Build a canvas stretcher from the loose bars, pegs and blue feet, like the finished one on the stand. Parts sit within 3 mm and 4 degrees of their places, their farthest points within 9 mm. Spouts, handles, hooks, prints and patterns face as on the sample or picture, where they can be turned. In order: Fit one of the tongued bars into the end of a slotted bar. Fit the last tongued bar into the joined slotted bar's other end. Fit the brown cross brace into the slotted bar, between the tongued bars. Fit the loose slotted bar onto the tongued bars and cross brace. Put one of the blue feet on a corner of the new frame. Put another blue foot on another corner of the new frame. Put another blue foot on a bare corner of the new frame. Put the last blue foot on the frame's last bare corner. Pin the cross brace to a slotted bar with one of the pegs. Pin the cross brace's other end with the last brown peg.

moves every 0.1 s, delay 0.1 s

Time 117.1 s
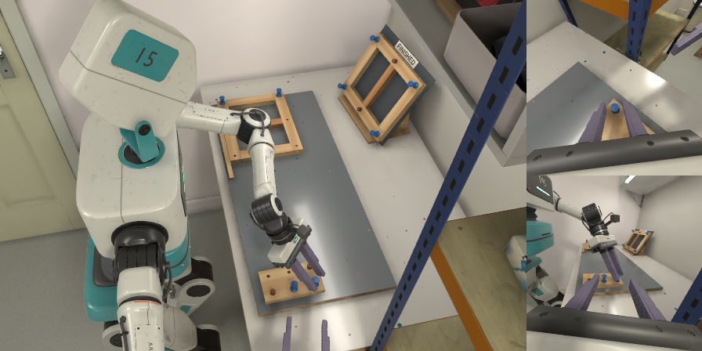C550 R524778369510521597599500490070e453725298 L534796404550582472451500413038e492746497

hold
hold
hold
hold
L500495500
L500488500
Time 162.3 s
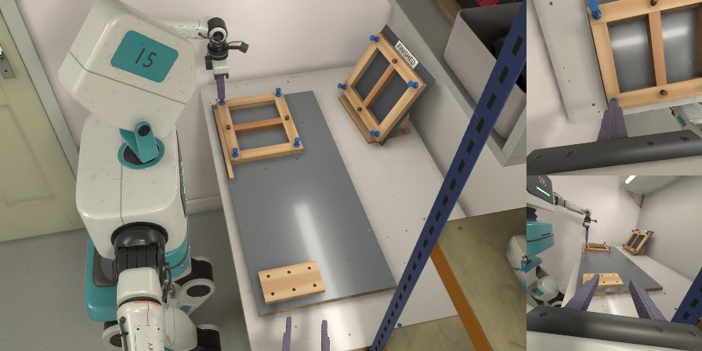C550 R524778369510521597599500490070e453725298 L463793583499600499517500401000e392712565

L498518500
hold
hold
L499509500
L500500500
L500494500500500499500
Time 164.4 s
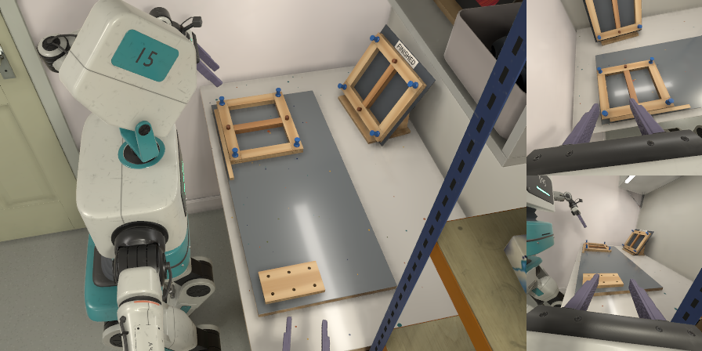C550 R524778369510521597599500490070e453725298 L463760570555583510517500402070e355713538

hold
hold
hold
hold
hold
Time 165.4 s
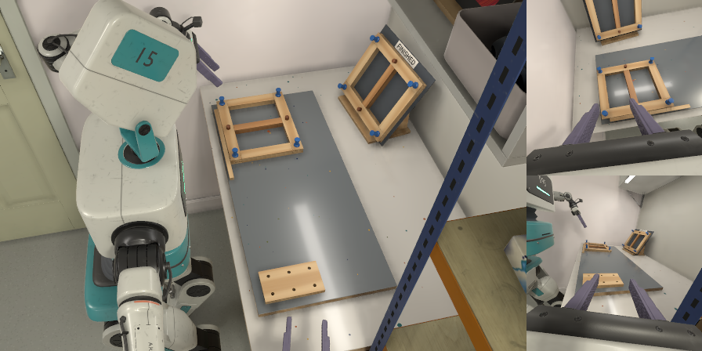C550 R524778369510521597599500490070e453725298 L463760570555583510517500402070e356713538

done
